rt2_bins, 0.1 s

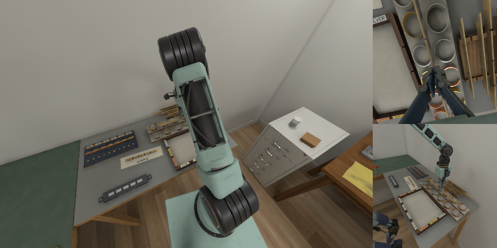R 572 -8 93, -1 1 -100, 98 20 -1, 2. Camera -5 114 683, 64 -17 -75, -26 -96 0

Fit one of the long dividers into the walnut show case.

0 111 125 127 127 132 128 255
